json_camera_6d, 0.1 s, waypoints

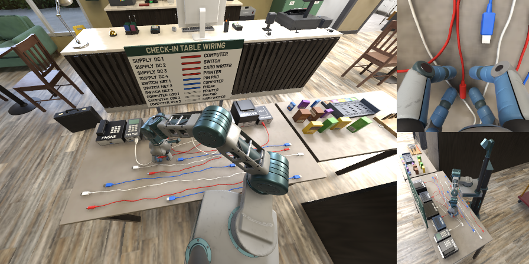R -199 137 765, -2 59 81, -56 66 -49, 37, tips 0 -28 157, 28 0 157, 0 28 157, -28 0 157. Base. Head 16 54. Camera 721, 0 -59 -81
{"arm": {"position": [-0.199, 0.137, 0.765], "rotation": [0.827, 0.463, -0.319, -0.562, 0.663, -0.494], "gripper": 0.037, "thumb": [0.000, -0.028, 0.157], "index": [0.028, 0.000, 0.157], "middle": [0.000, 0.028, 0.157], "ring": [-0.028, 0.000, 0.157]}, "base": [0.000, 0.000, 0.000], "head": [0.279, 0.941]}

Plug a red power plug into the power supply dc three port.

{"arm": {"position": [-0.200, 0.137, 0.764], "rotation": [0.827, 0.465, -0.317, -0.563, 0.663, -0.494], "gripper": 0.033, "thumb": [0.000, -0.028, 0.157], "index": [0.028, 0.000, 0.157], "middle": [0.000, 0.022, 0.158], "ring": [-0.022, 0.000, 0.158]}, "base": [0.000, 0.000, 0.000], "head": [0.271, 0.941]}
